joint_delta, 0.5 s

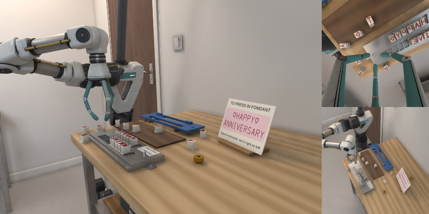R joints 140 66 -106 117 -72 97 -72, 471 -251 80, 1 0 -100, 54 -84 0, 38, tips 0 -26 200, 22 13 199, -22 13 200. Torso joints 144. Camera 1302 -502 268, -84 52 -19, 53 85 -4

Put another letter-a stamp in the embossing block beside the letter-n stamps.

R497560514628505500567499t500500500i500500500m500500500
